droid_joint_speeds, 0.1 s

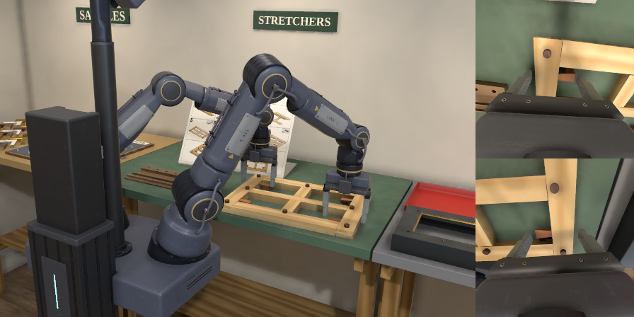R joints 36 12 -5 97 -17 59 -39, 343 -499 36, 0 0 -100, 11 -99 0, 94. L joints -50 64 -16 58 -1 73 46, 482 -162 26, 0 0 -100, 9 -100 0, 91. Torso joints 453. Base. Camera -839 -816 560, 83 46 -30, 49 -87 2

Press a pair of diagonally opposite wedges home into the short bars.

[0.00, 0.02, 0.00, 0.02, 0.00, -0.04, 0.00, 0.14, 0.00, 0.00, 0.00, 0.00, 0.00, 0.00, 0.00, 0.17, 0.000, 0.000, 0.000, 0.00]
